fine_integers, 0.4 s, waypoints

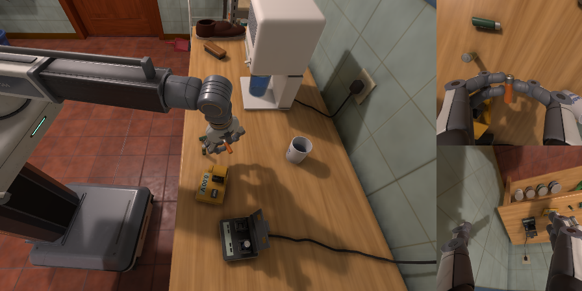R 439 -252 338, 34 -7 -94, 9 99 -4, 126, tips 0 -75 146, 12 74 147, -12 74 147. L 752 106 64, 14 18 -97, 86 46 21, 9, tips 0 13 128, 12 -13 130, -12 -13 130. Camera 738 -251 589, -2 56 -83, 100 6 2
43859,-25222,33779,1215,27877,-851,12610,0,-7489,14558,1151,7362,14675,-1151,7362,14674,75188,10558,6370,15828,26583,3552,902,0,1317,12803,1151,-1293,12985,-1152,-1296,12969

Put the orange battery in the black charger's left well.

43860,-25221,33775,1212,27874,-843,12610,0,-7487,14559,1152,7361,14675,-1152,7361,14675,75745,8272,12371,19395,22221,8902,0,0,888,12556,1152,-933,12786,-1151,-906,12764
